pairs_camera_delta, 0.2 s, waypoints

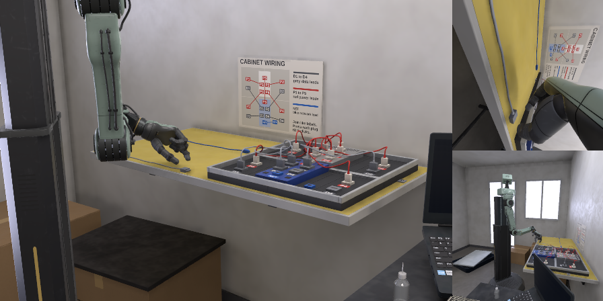R -155 27 1902, 62 68 -39, 66 -20 72, 20, tips 20 29 149, 20 83 150, 8 52 89, -13 49 80. Base. Camera 531, -2 -97 -24

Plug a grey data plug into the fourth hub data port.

position x=+5 y=+3 z=-2 grip=-3 thumb thumb_x=+0 thumb_y=+4 thumb_z=+0 index index_x=+0 index_y=-2 index_z=-1 middle middle_x=+0 middle_y=+0 middle_z=+0 ring ring_x=+0 ring_y=+0 ring_z=+0 | base forward=+0 left=+0 turn_left=+0.0
